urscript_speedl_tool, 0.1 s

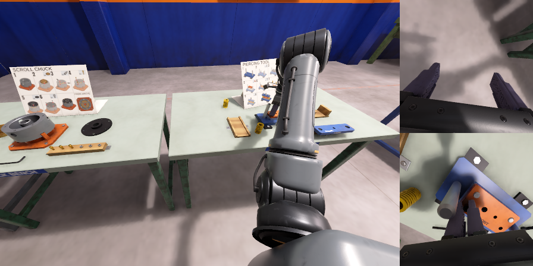R 425 444 649, 0 100 0, 58 0 82, 11. L -356 762 -75, -15 94 31, 61 -16 78, 94. Base. Head -73 43. Camera 1397, 0 68 73, 100 0 0

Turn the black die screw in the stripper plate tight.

speedl(in_tool([0.003, 0.002, 0.001, -0.01, 0.01, 1.96]), a=5) # right
rq_move(255) # right
speedl(in_tool([0.000, 0.000, 0.000, 0.00, 0.00, 0.00]), a=5) # left
rq_move(0) # left
set_base([0.000, 0.000, 0.00])
set_head([0.00, 0.00])
